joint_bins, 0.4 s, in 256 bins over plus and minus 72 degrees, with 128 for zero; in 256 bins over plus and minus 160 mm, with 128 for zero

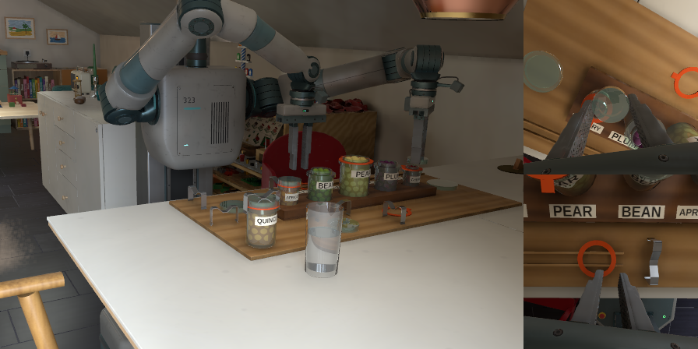R joints 127 -8 -106 106 -57 64 107, 390 159 829, 0 -1 -100, -13 -99 1, 24. L joints 121 59 -110 99 106 -94 -107, 578 413 867, 0 0 -100, 59 -81 0, 55. Torso joints 462. Base. Camera 1633 -708 1171, -83 50 -24, 51 86 3

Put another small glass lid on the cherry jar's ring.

127 123 129 128 126 126 125 48 129 133 129 134 127 127 135 89 128 128 128 128
